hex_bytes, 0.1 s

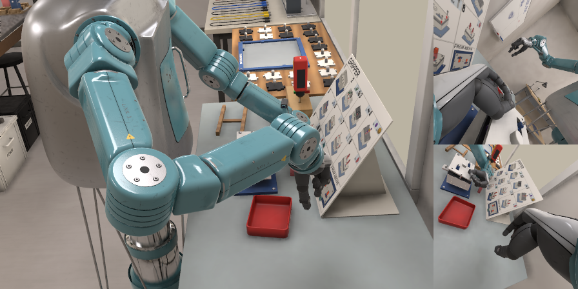R 141 606 790, 0 100 0, 59 0 81, 17, tips 15 24 124, 15 69 125, 7 44 74. L 67 684 1083, -84 -8 -54, -54 -6 84, 0, tips 19 -38 106, 20 -51 108, 7 -45 65. Base. Camera 1599, -4 51 86, 100 9 0

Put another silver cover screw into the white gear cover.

800800800800800800D0F8008008008008008008008008007F68048048097C47E9FFF800800800800800800800800800800800800
